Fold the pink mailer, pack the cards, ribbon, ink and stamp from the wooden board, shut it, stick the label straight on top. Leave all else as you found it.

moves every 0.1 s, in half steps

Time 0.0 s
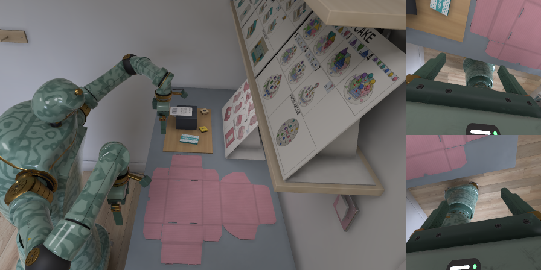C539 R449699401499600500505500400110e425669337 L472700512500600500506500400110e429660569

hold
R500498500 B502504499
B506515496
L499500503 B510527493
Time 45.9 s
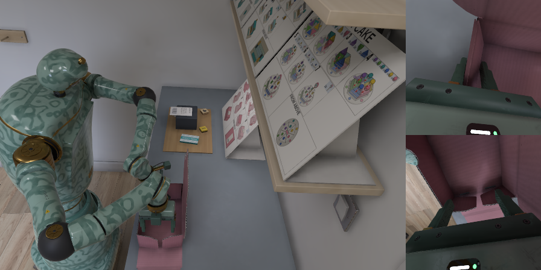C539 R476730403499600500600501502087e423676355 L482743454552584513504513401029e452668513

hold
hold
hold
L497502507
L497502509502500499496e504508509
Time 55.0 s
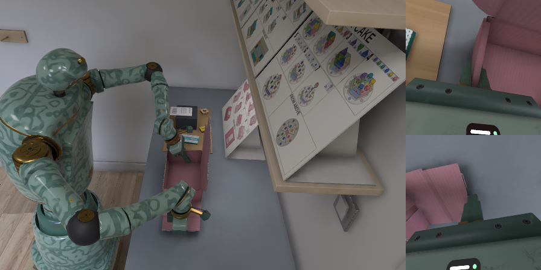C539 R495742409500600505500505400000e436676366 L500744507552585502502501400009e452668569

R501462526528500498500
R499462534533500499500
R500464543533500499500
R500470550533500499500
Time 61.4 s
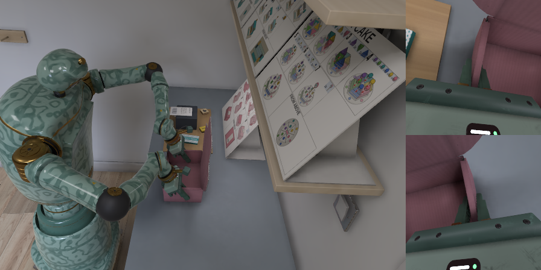C539 R500742450553585501501500400014e450674384 L500744507552585501502501400009e452668569

R500500500503502501493
R499500503501502502495
R499500503501502502495
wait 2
R499506503498502501508
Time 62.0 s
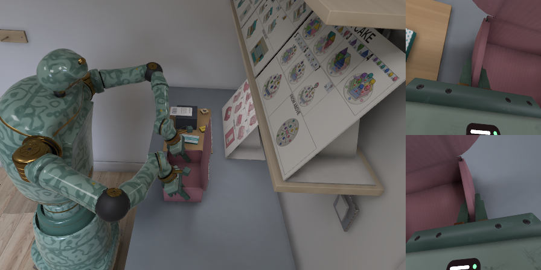C539 R500742450553584501500501400009e449674384 L500744507552585502502501400009e452668569

R499514503
R500520500498502501500
R498522501497502502508
R498524501494502502500
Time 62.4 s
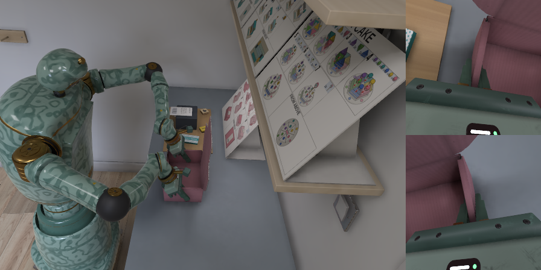C539 R500744450553585500501499400010e450675385 L500744507552585502502501400009e452668569

R499520503
R500522500493502500500
R500524500
R501526502492504498500
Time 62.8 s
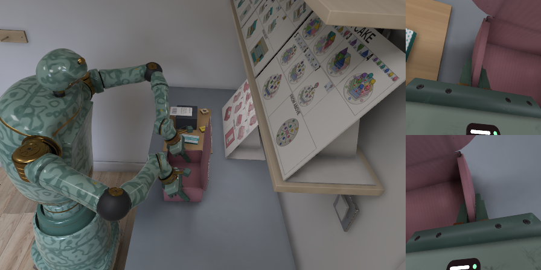C539 R500744450553585499502498400010e450676385 L500744507552585502502501400009e452668569

R501526502490504499500
hold
R501526502492504498514
R501526502492506498503
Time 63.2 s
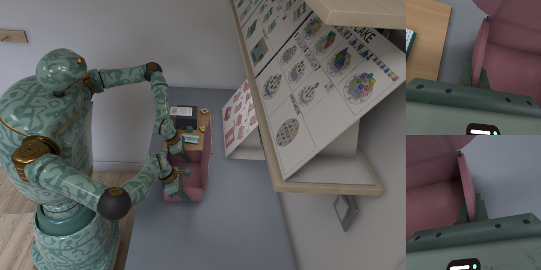C539 R500744450552585498502497400012e450676386 L500744507552585502502501400009e452668569

hold
R501524504492504496497
R502524506489504495500
R502524506492506496497
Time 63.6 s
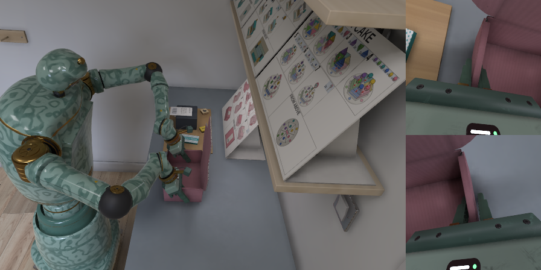C539 R500745450551586496502494400019e451675387 L500744507552585502502501400009e452668569

hold
R502522503496504493497
hold
hold
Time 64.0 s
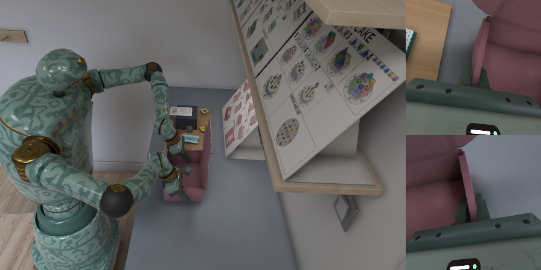C539 R500745450551586494502492400015e451675388 L500744507552585502502501400009e452668569

hold
hold
R502506503506504494500 L503500501
R502494503516504494513 L503500505498502497519
R503488501 L503496505
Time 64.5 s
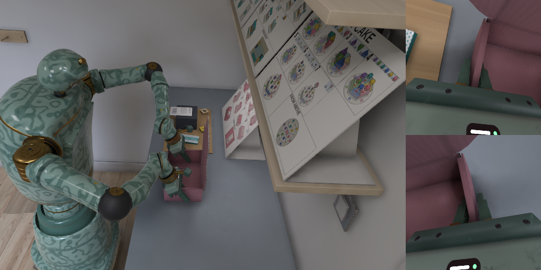C539 R500744450551586500500499400028e450675385 L501744508553585501501500400027e452668570

R502486499 L501492502501502497500
R498478501 L498482501
R493470500501500497500e497476495 L493468500
R487456499 L484438501
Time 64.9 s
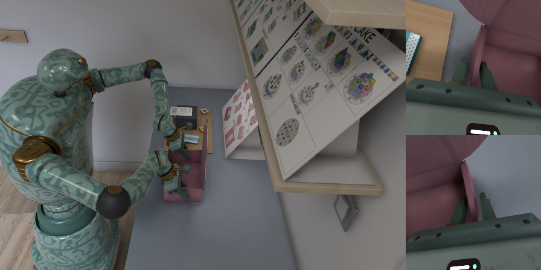C539 R499739450553585500500500400028e450673384 L500738508553585501500501400028e451665571

R484444498 L476414504501500502540
R483440499 L474408522501502509540
R483440497499498503512 L478420543501506516540
R485442488494482506500 L486450572501508523522
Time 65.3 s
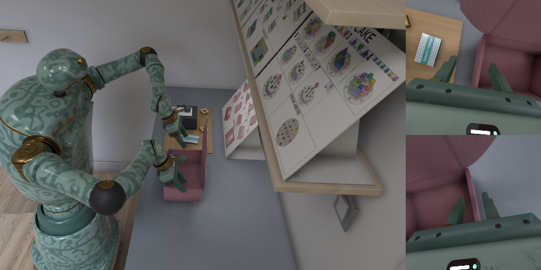C539 R495725449552585500503499400040e448665382 L495720514547588499497501400068e446654578

R487446477489464509500 L493478594502508528500
R493454464487450513500 L498492602502508528500
R495462453486444514500 L500496604502510528500
R497470445484442516500 L498498605502510528500
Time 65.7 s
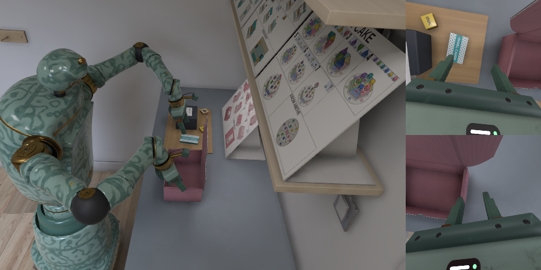C539 R494716441542590510541491409040e440661372 L494718537527596498490500400080e436655593

R499474441485442517500 L499500599502508525500
R501476440485440517500 L499500563503504515500
R504476442484440516500 L498500523502502506500
R517474450484442516500
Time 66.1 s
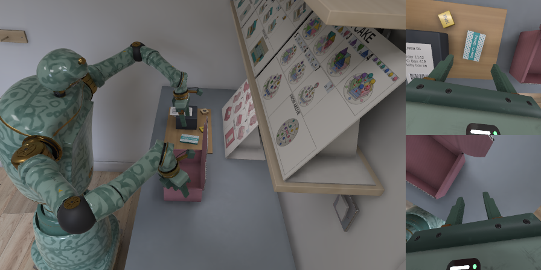C539 R495710428525596515577490438040e434662365 L494718548518598498487500401080e431657598

R532472464484442516500
R544478487484440516500
R553482508484440516500
R557484520484442516500
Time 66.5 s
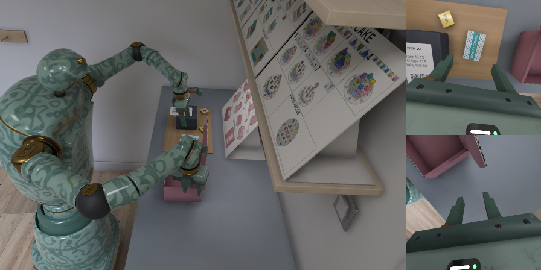C539 R505705426507599512598496479040e442660375 L494718548518598498487500401080e431657598

R552484523484446513500
R529490514490466507500
R508498504
hold
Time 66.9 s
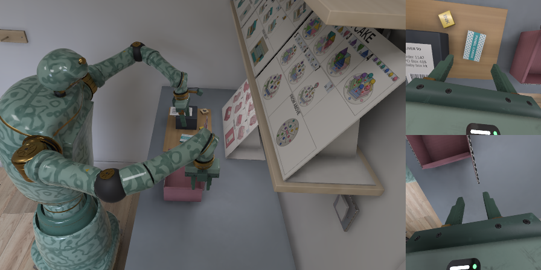C539 R511703429500600507600500500040e450659388 L494718548518598498487500401080e431657598

R500500500
hold
hold
hold
hold
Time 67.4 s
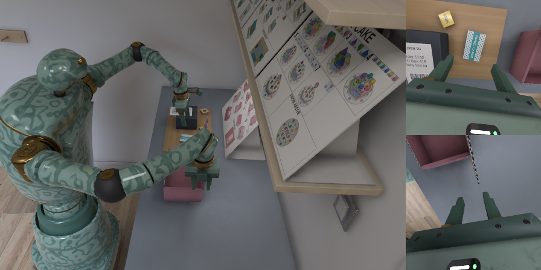C539 R511703429500600507600500500040e450659388 L494718548518598498487500401080e431657598

R499498498
hold
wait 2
L509544496
L518588495e523536487
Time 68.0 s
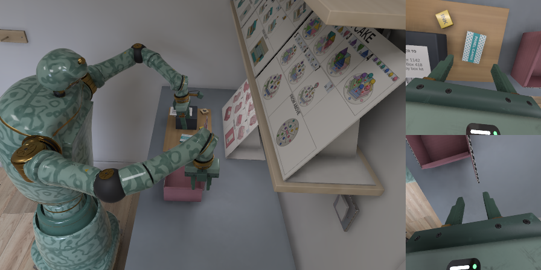C539 R511703429501600507600499500040e450659388 L495725547518598498487500401080e432659597

L521604496e525542483
L517596496
L511570498
L506544498
